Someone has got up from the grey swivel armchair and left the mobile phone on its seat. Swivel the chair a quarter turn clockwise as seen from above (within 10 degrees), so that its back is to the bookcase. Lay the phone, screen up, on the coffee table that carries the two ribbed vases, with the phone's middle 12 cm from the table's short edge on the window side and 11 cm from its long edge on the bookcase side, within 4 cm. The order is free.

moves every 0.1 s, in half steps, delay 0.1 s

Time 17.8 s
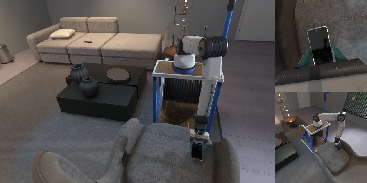C534 R585743426491594467404500528065

R493488501
hold
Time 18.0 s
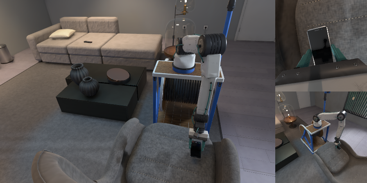C534 R583741426491594468404500528065

hold
hold
R483488502500504500500
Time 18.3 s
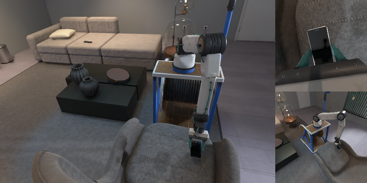C534 R583741426490594468404500528065

R463476503500508500500
R437472507500512500500
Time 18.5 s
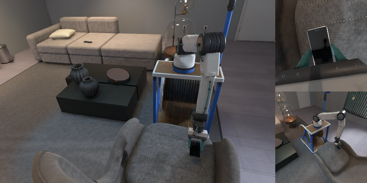C534 R581739427490594468405500531065

R415474512500516500500
R399478518500520500500
